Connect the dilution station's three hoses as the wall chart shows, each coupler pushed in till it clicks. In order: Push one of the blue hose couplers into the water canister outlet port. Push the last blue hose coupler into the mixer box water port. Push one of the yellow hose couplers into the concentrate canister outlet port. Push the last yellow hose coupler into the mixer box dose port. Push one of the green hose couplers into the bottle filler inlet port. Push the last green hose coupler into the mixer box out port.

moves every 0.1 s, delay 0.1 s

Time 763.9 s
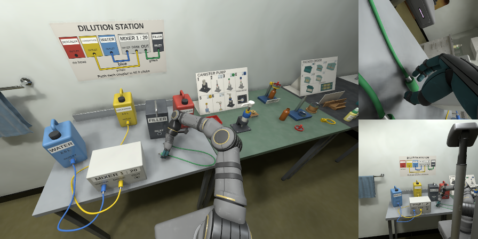C541 R480659359461592498483491402032t513517604i520562605m506561605e542594325

R500502500
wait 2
R500500500t500504500i500495500m500495500
R500499500
Ri500494500m500495500
Rt500503500i500494500m500495500
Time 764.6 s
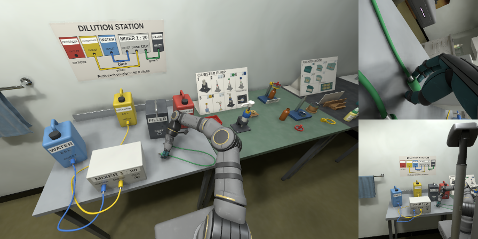C541 R480660359461592499483491402026t512519604i520558605m506558605e542594325

R501499500t500503500i500494500m500495500
Rt500503500i500494500m500495500
Rt500503500i500494500m500495500
Rt500504500i500494500m500495500
Rt501500500i499498499m500499500
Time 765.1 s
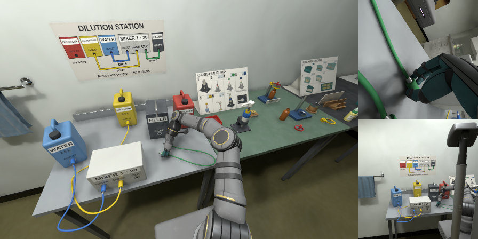C541 R480659359461592498483491402016t512523604i521551606m506551605e542594325

Rt501508498i499496498m499497498
Rt502516495i498493496m499494496
R500499500t502521493i498490496m499492496
R501496500t501514496i499493498m500495498
R502491500
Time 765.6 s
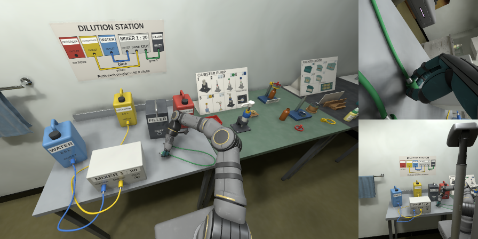C541 R480659359461592498483491402012t513524604i520549605m505549604e542594325

R504486500
R504483499
R504486499
hold
hold
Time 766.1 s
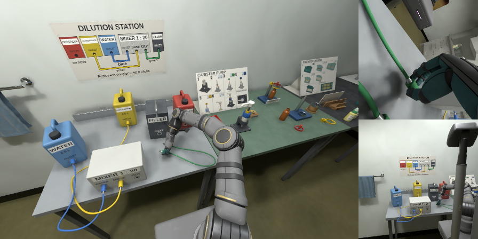C541 R481655359461592499483491402013t512524604i521549606m506549605e543592324

hold
hold
R501496500500504500500
R501493499501509500500
R502492498501516501500
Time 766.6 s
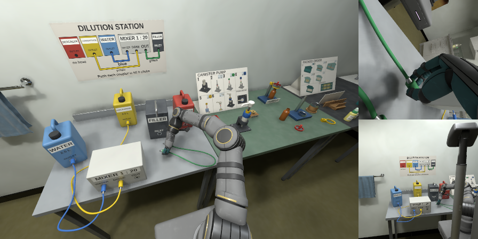C541 R481654359461592499481491402013t512524604i521549606m506549605e543591323

R502493497501520501500
R501495496501523501500
R501496496501524501500
R500496495502525501500
R500496495502525502500t502514496i498492497
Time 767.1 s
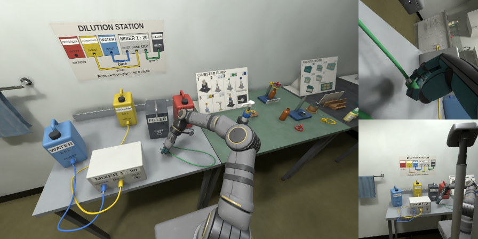C541 R481651358462592512455493411013t512524604i521549606m506549605e551585318

R500496495502525502500
R499496495501525502500i498493497
R499496494501525501500
R499497494501525501500
R498497493502525501500
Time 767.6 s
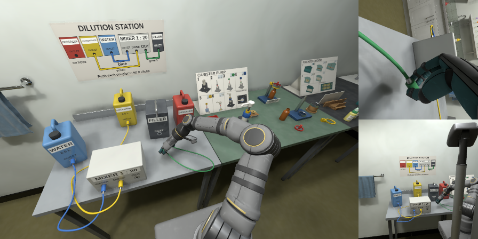C541 R481650356467591526427493431013t512524604i520549605m506549605e558577310

R498497493502525502500
R498497492502525502500
R498498492501525502500
R498498492501525501500
R497498492501525501500
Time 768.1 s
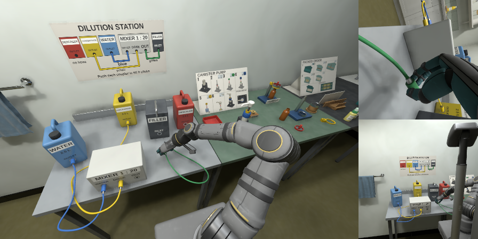C541 R480649354476589538409493460013t512524604i520549605m506549605e561569301

R497498491502525501500
R497499491502525501500
R496499491502524501500
R496499492501523501500
R494494501500518500500
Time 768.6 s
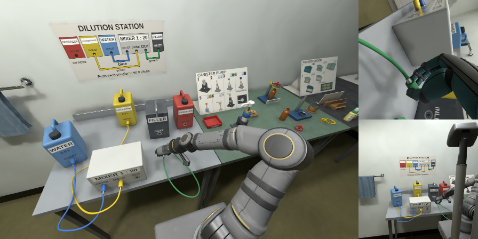C541 R479648351490588546401492492013t512524604i520549605m506549605e560563294

R491489513499510498500
R486485531497500495500
R482485546495491493500
R481495552494486492500t502515496
R482508552494484492500t502517495i498492497m499493497
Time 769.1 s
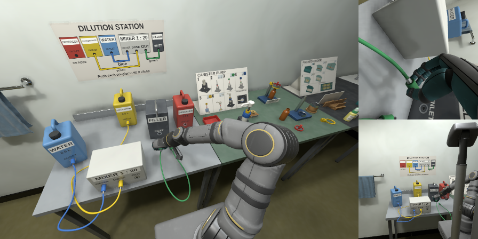C541 R475644360497590544400497499013t512524604i520549605m506549605e549558294

R486518544495486492500t502519494i498491497
R489520534496489493500t502519493m499492496
R493515521i498490496
hold
hold
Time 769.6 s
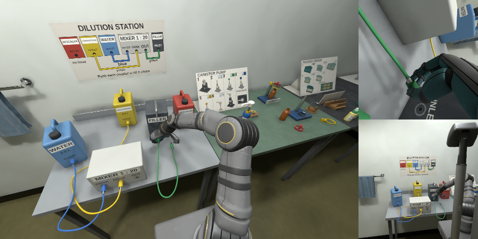C541 R470650374498593537402505483012t512525604i520549605m505549605e538567308

Rt502516495i499491497m500494497
Rt502513496i499493498m500495498
hold
R501500501
R504500507501501500500
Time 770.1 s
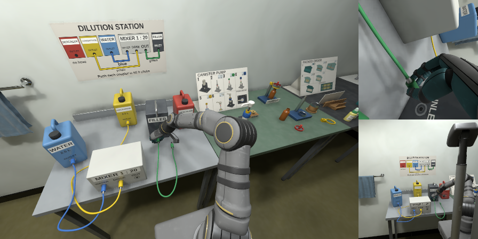C541 R470650375498593537402505482012t512525604i520550606m506550605e538567310

R506500513501502500500
R506500517
R505500517501502500500
R503499514
R501499510
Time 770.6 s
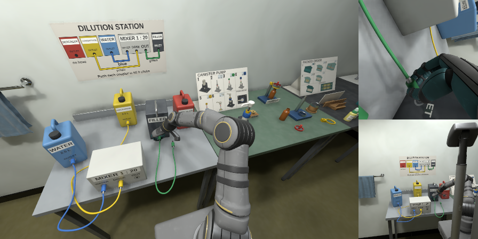C541 R471651380499592538401505485012t513525604i520550606m506550605e537569311

R500499508
R499500506
hold
R500499503
hold
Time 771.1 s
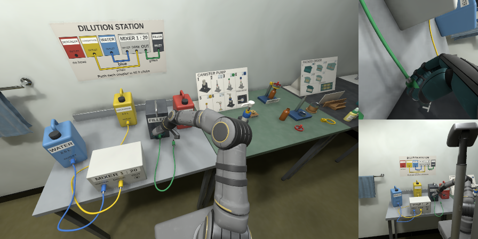C541 R471651382499592539401506485012t513525604i520550606m506550605e537571313

hold
Rt501513496i499491497m499494497
Rt501515495m499493496
R501500501500500502500t501518494i498489496m499491496
R501500503498500508500
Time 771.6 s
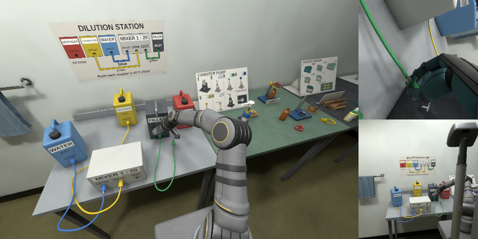C541 R471650383499592539401506485012t513525604i521549606m506550605e537571313

R502500505497500515500
R503500508496500521500
R504500509496500524500
R505500509496500526500
R505500507496500526500
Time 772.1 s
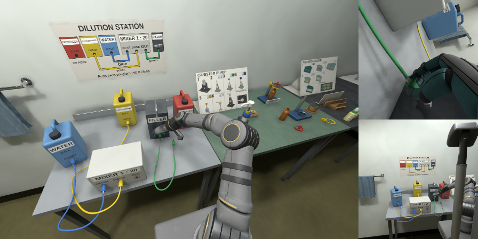C541 R471651384479591535403484485012t513525604i521549606m506549605e546577316

R505499506496500526500
R505500505496500526500
R505500505495501526500
R504501505495501526500
R504501505496501526500
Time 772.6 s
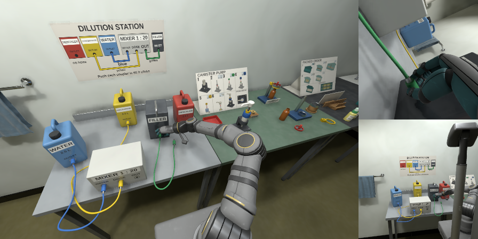C541 R472650385449581529414451487012t513525604i521549606m506549605e560594319

R504502505496500525500
R504501505497500519500
hold
hold
R501500504500501502500
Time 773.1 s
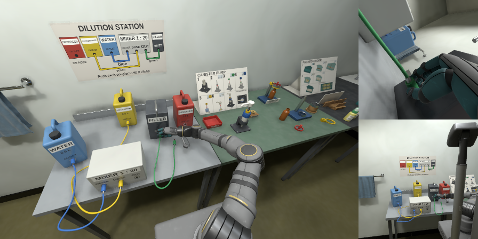C541 R472650385430567525429430489012t513525604i521549606m506549605e565609319

hold
hold
R499499503502501492500
R498499503503502485500
R496499504504502478500
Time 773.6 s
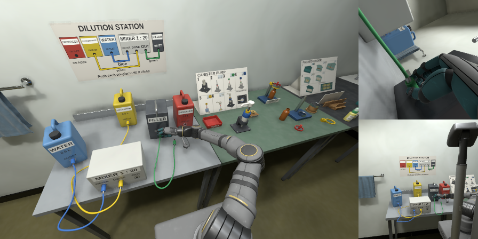C541 R472650385432568526428432489012t514525604i521549606m506549605e565609319

R496499504504502476500
R496499504505502475500
R496499504505501474500
R496499504505501474500t498518494m499493497
R496500504504501474500
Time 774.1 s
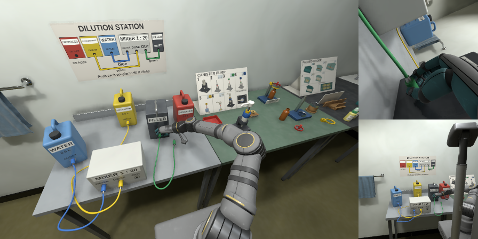C541 R471650385457585531410459487012t514525604i521549606m506549605e559593319

R496500504504501474500
R496500504504501474500
R496500505505501474500
R496500505505501475500
R497500505504501482500
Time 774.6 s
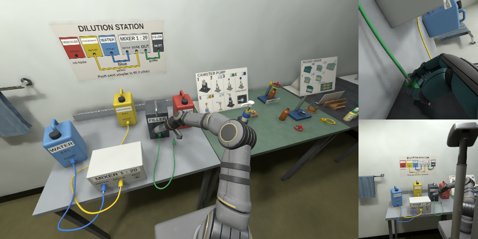C541 R471651386488592536401492486012t513525604i521549606m505549604e544577317

hold
R500500504501500495500
hold
hold
hold
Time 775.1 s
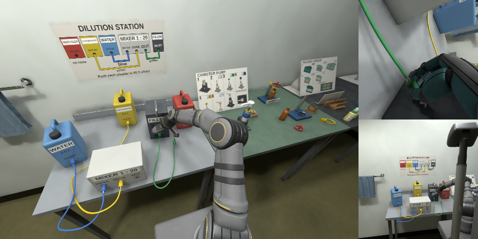C541 R471651386500592539401505486012t513525604i521549606m505549605e536573315

R502500504499500508500
R503500504497500515500
R504500505496500522500
R504500505495500524500
R504500505495500525500
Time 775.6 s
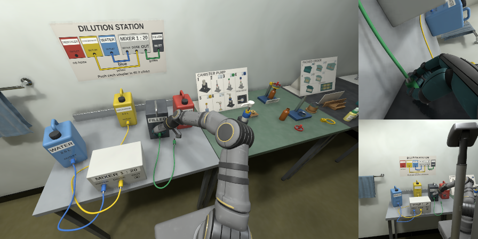C541 R471650386486592536401490486012t512525604i521549606m505550605e541576316

R504501505495500526500
R504501505496500526500
R504501506496500527500
R504501506496500526500
R504501506496501526500e522546503
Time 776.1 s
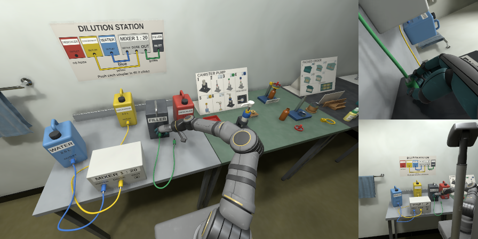C541 R471650386455584529411457488012t512525604i521549606m505550605e556590319

R504501506495501526500
R504501505496501525500t499518494i497489495
R503501504497501519500
hold
hold
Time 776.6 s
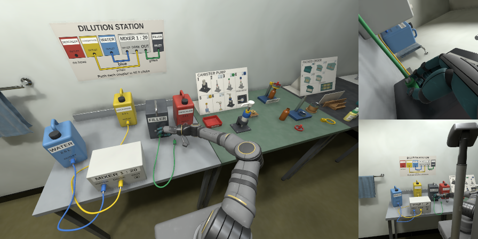C541 R472650387432568526428431491012t512525604i520549605m505550605e563607319

hold
hold
hold
R501499501
R501499498
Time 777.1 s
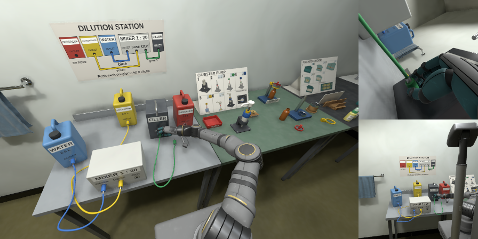C541 R472650387430567526430429492012t512525604i520549605m505550605e564609319

R501499497
R501499497
hold
hold
hold
Rt501514496i498491497m500494498
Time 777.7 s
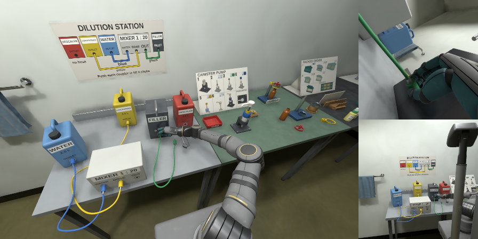C541 R472650386430567526430429492012t510525604i520549605m505550605e565609318

Rt500505499i499497499m500498499
Rt500499500i500501500m500501500
Rt500499500i500501500m500501500
Rt500499500i500502500m500502500
Rt500498500i500502500m500502500
Rt501495500i500507500m500507500
Rt502492500i500510500m500509500
Rt502495500i500508500
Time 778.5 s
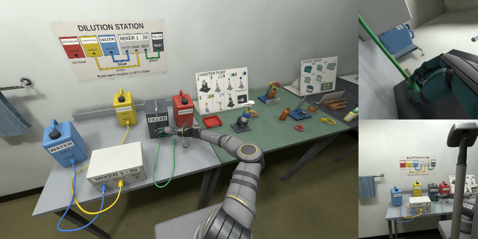C541 R472650386430567526430429492020t510521604i520553606m505554605e565609318

Rt502499500
hold
hold
R502498499
R510492494
R518484490501500499500
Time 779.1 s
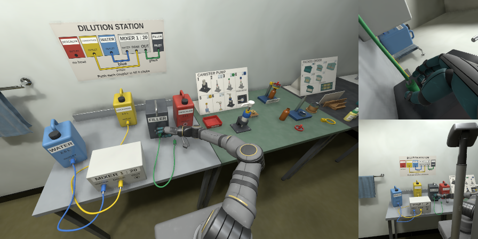C541 R472650385430567526430429492031t512517604i520561606m505561605e565609318

R521481490501501493500
R519481492502502486500
R515484495502502480500
R513486498502503477500
R511487499502502476500
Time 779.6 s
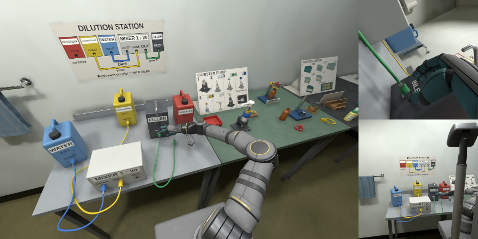C541 R480644382441575529420441492031t513517604i520561606m505561605e569598313

R511487500502503475500
R510487499502502475500
R511487500502503476500
R510487500501503477500
R509489500501503479500
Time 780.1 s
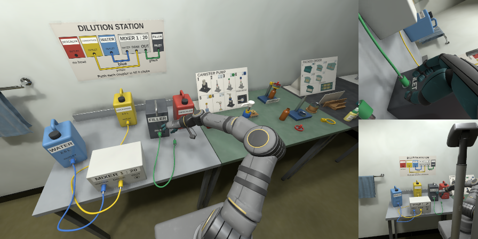C541 R485639382470590532405470494031t513517604i520561606m505561605e561577309

R508490500501502482500
R506492500501502486500
R504494500501501491500
R502497500500501495500
hold
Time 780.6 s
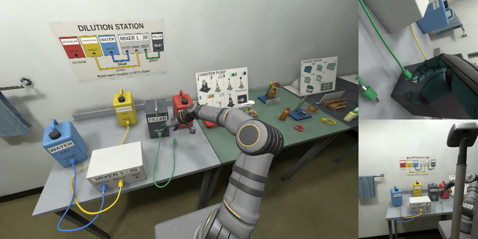C541 R488636382489593534401490496031t513517604i520561606m505561605e551567304

hold
hold
hold
B495500500
B483500500
B468500501
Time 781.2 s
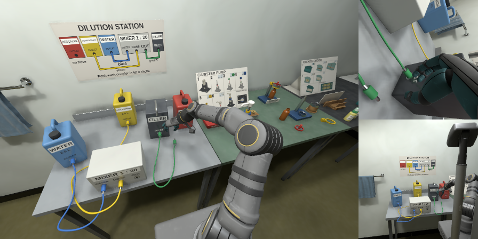C541 R488637382491594534400492496031t513517604i520561606m505561605e551566303

B459500501
R501498498 B458500501
B467501501
B483501500
hold
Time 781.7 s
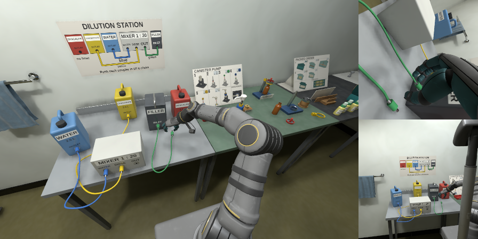C541 R485637389491594534400491497031t513517604i520561606m505561605e547567311

hold
hold
hold
hold
hold
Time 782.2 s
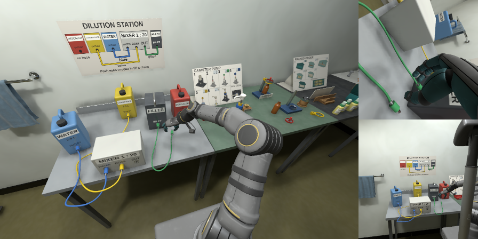C541 R485637390491594534400492497031t513517604i520561606m505561605e547567312

R501506510
R501512519
R502518527
R502520530
R502519528
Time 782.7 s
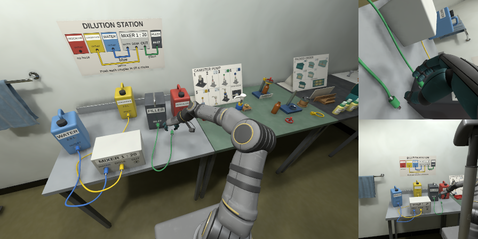C541 R485641396491594534400491496031t513517604i520561606m505561605e546571316

R501516524
R501511516
hold
hold
hold
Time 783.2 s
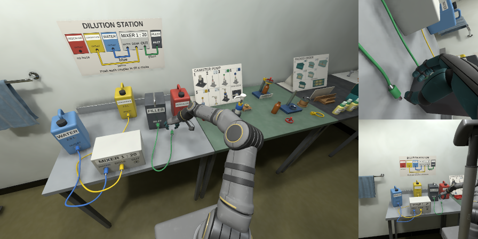C541 R486646403491594534400492497031t513517604i520561606m505561605e544578323

hold
R501509503500501500500
R501519505500502500500
R501527507500503500500
R501529508500503500500
R501527507
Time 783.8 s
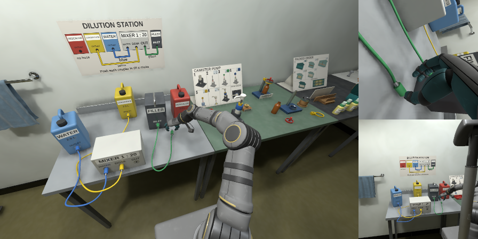C541 R486652405492594534400492499031t513517604i520561606m505561605e544581325

R501524506
R500519504
R500514503
R500509502
hold
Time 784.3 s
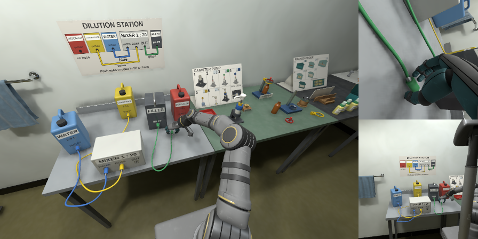C541 R486660407492594534400492500031t513517604i520561606m505561605e544586328

hold
hold
R500500500t500502501i500496500m500497500
R500500499t500504501i500494500m500495500
Rt500504500i500494500m500495500
R500500499t501506500i500494500m500495500
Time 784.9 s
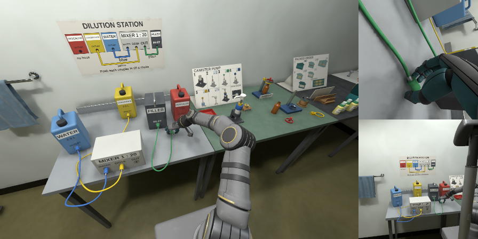C541 R486660407492594534400492500026t512519605i520557606m505558606e544587328

Rt501506500i500494500m500495500
Rt501505500i500494500m500495500
Rt501505500i500493500m500494500
R501500500t500501500i500498500m500494500
Rt501505499i499496499m500498499
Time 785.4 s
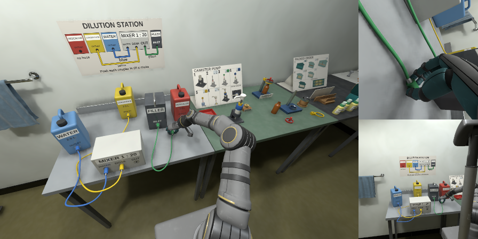C541 R486660407492594534400492500015t512524605i520551607m505551606e544587328

Rt501514496i499493497m500496497
Rt502521493i498489496m500493496
R500499500t502523491i498489495m500491495
R500496499t503522492i498488496m500490496
R500492498t502516495i498491497m500493497
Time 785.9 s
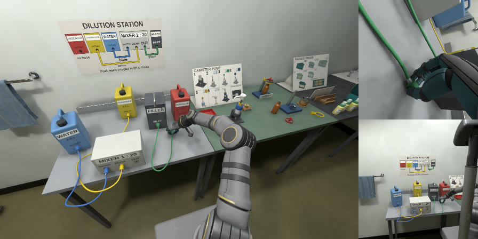C541 R486660407492594534400492500012t512526604i520550606m506551605e544587328

R500486497m499493497
R500483496
R500486497
hold
hold
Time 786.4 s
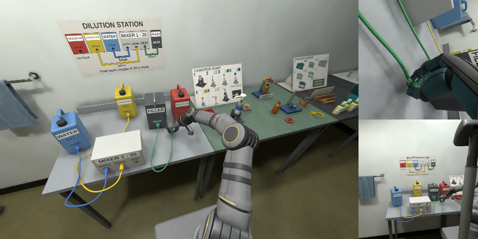C541 R486655406492594534400492500012t512526605i520550606m505551605e544583326

hold
hold
R499487490500499500500
R498475478500497500500
R494467462500495500500
R490467449500494500500
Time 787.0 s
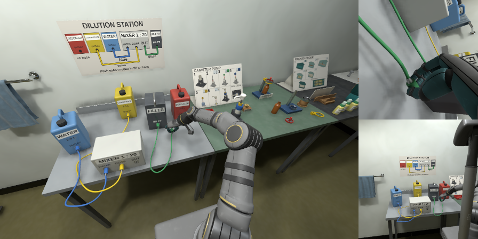C541 R486651402492594534400492498012t512526605i520550606m505551605e545580324

R487473439500494500500t503518494i499489496m500492497
R484479433500494500500t503520493i499488496m500491496
R482486430500495500500t503522492i498487495m499490496
R481491428499495500500
R478496429499495503500
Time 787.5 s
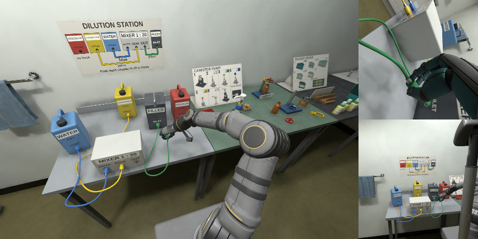C541 R479641378489593534401491491012t512526605i521550606m505551605e548566309

R475500430498494507500t504522492
R471503433497494512500
R468503436496493516500
R464505440495493519500
R460507444495493520500t504519493i498490496m500492496
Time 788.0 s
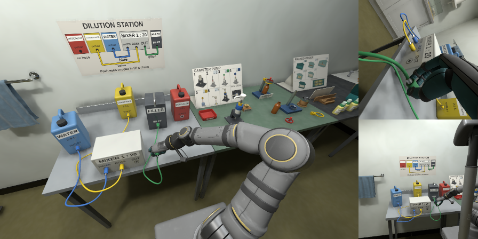C541 R468641351475592531404479484012t512526605i521549606m504550605e555563300

R456513456496494519500t503516495i498491497m501494497
R454519468497494517500
R459522479497496514500t503516495
R466521485497497511500t504518494i498490496m499492496
R478514491t504520493i497489496m499491496
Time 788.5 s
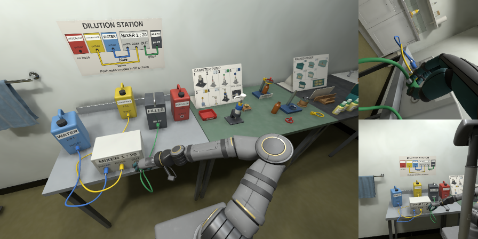C541 R451647336452584524413456478012t512526605i521550606m506551605e566585315

R488508496499499504500t504522492i497488495m499490495
Rt504516495i498491497m499493497
hold
hold
hold
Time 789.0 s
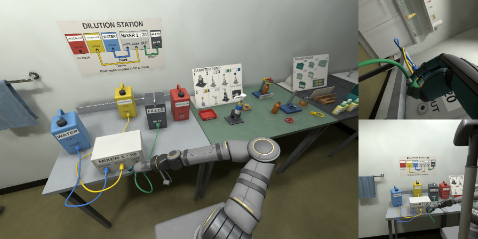C541 R446650335448582522415452478012t512525605i520550606m505551605e565595321

hold
hold
hold
hold
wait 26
Rt502516495i498489496m500494498
